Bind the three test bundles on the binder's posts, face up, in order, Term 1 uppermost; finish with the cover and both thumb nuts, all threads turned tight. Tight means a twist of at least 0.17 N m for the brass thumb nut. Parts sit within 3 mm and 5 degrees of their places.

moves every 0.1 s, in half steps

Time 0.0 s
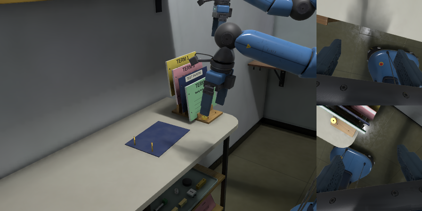C524 R565553544489599495499505600094e641523520 L542590441485599508561503579094e625549413

L500500500500500500460
R500510491504494498500 L492490512504502505460
R497524477510482498500 L481476532511506510460
R490528457519466498500 L467460554521508517460
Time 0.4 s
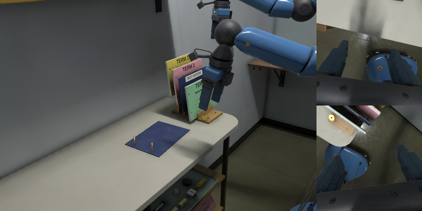C524 R564556541490600499489500599094e641524518 L539587446480597514563502578064e625549413

R477524434527452501500 L455446572525510522460
R467506421529446502500 L451438581529512526463
R458482420530444504500 L449434584532514527500
R456468425530446504500 L449434582531512526500
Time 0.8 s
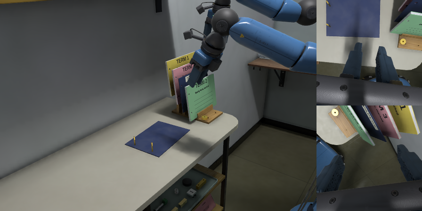C524 R557556524485597517451478584094e640526506 L528573464465586537570498571020e620548415

R460468430529450502500 L453438577528512525500
R469474444523460503500 L463448565523510523500
R478482460516472502500 L475462546516506517500
R488490477509484500500 L485478526510504509500
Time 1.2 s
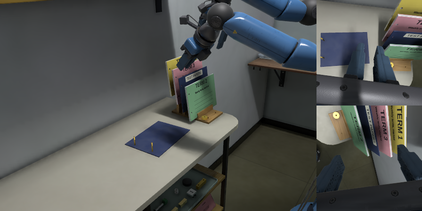C524 R550551513478593528431465563094e638525497 L521563476456574551575498567020e616547418

hold
L500498500
R501500502500500500500
hold
hold
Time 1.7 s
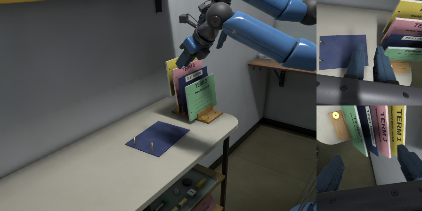C524 R550551513477593528430464562094e638525496 L520563477456573552575497566020e616547418

B503503505
B509510518
B516520533
B521527543
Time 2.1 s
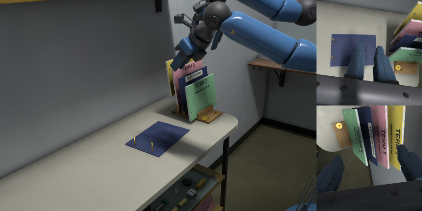C524 R540550503475593526426464557094e630525493 L513562464452573549570498571020e612547413

B523529546
B521526542
B516519531
B507508514
